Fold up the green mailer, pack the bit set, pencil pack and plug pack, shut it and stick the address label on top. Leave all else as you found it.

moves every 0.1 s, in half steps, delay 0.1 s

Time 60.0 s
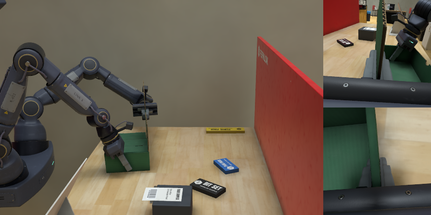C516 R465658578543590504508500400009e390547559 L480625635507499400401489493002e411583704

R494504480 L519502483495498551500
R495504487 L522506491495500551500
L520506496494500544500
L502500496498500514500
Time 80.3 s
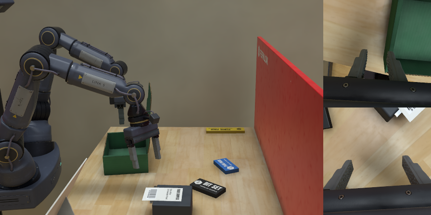C516 R491633539515598486431500428086e409547545 L456633644500600500511500401033e386540659

L492496503500500500500 B515492515
hold
L492496503
hold
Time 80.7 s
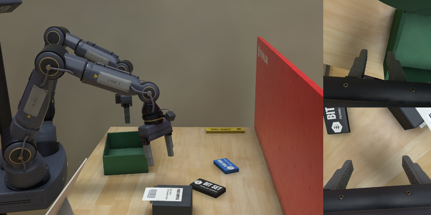C516 R495632541516598486432500426086e413547544 L458633646500600500513500401033e388540659

hold
hold
hold
R535502482500474500500
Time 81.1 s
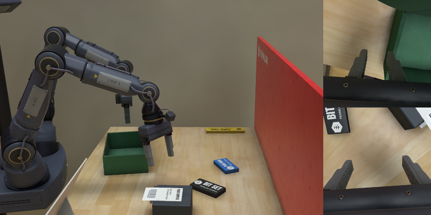C516 R496633541515598486432500426086e414547544 L459633646500600500513500401033e389540659

R575508465500450500500
R587520471500458500500
R581526488501480498500
R576534508501504498500
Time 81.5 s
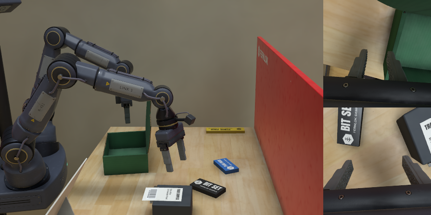C516 R515638536518598491454500411086e427557542 L459633646500600500513500401033e389540659

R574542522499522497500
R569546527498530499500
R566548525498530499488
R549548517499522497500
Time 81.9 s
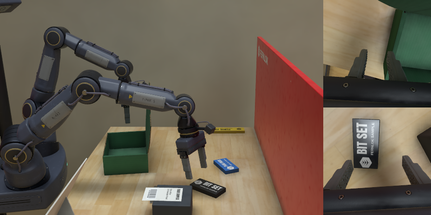C516 R530648541515598487437499423086e443573549 L459633646500600500513500401033e389540659

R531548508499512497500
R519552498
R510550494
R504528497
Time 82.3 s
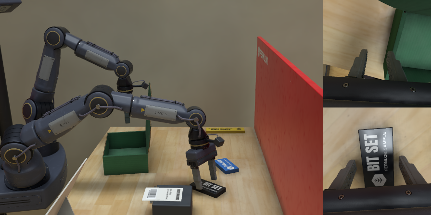C516 R534658540516598486434500425074e448583551 L459633646500600500513500401033e388540659

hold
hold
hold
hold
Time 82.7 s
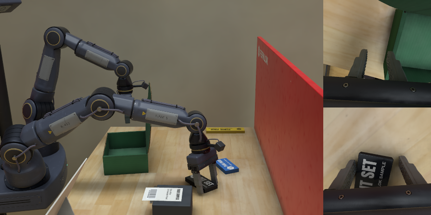C516 R535659540516598486434500425074e449584551 L458633646500600500513500401033e388540659

hold
R492500512505512503504
R484500524508522506500
R484500530509526509500
